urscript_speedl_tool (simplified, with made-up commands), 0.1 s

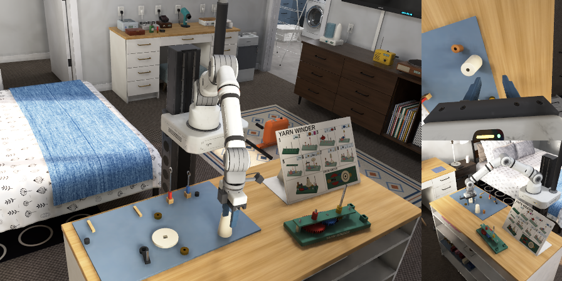R 125 825 1020, 0 100 0, 40 0 -92, 47. Base. Camera 1811, 4 47 88, 100 -8 0

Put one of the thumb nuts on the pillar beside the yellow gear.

speedl(in_tool([-0.231, -0.016, 0.070, 0.00, 0.00, 0.00]), a=5)
rq_move(145)
set_base([0.000, 0.000, 0.00])
